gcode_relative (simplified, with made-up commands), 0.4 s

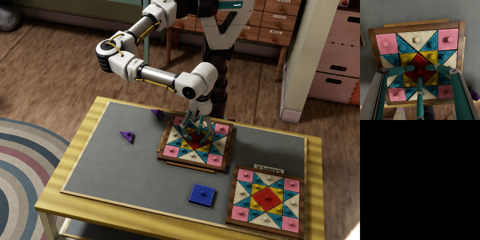R 508 -175 857, 0 0 -100, -81 -58 0, 34, tips 0 -24 200, 20 12 200, -20 12 199. Base. Camera 1579 -434 1992, -71 13 -69, 13 99 5

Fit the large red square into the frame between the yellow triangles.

G91 G1 X0.4 Y0.4 Z26.8 A0.0 B0.0 C0.0 S33.9
